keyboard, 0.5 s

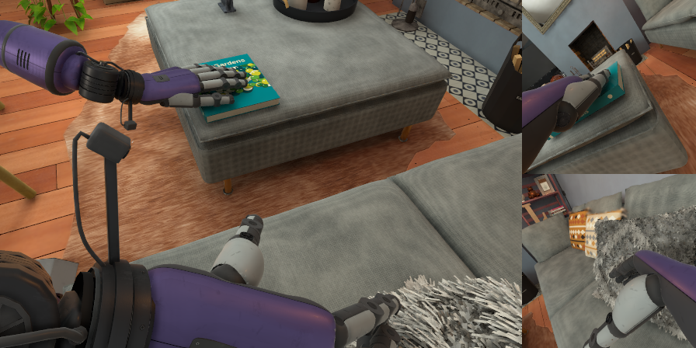R 76 421 203, 42 62 66, 81 7 -58, 168, tips 26 -19 216, 37 182 218, 7 183 219, -22 184 213, -49 181 180. L -176 739 857, 30 93 21, -78 36 -51, 56, tips 98 -182 130, 47 -254 166, 7 -273 173, -31 -256 167, -70 -215 149. Camera 1057, 1 76 65, 100 -2 0

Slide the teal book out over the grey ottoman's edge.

L> a35 f1 s15 x15 index -1 5 4 middle 0 5 4 ring 0 4 3
